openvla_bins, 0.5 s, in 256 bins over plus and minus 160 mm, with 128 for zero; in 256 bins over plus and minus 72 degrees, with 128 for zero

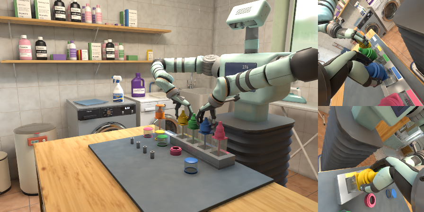R 118 58 1125, -1 98 20, 92 9 -39, 44, tips 13 10 105, 18 67 105, 3 68 105. L 204 84 990, 0 98 18, 62 14 -77, 44, tips 13 -11 104, 18 -68 105, 3 -68 105. Base. Camera 1284, 0 -98 -19

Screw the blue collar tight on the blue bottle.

128 129 127 128 216 146 92 128 128 128 128 128 128 128 128 128 128 128 127 128 214 145 93 128 128 128 128 128 128 128 128 128 128 128 128
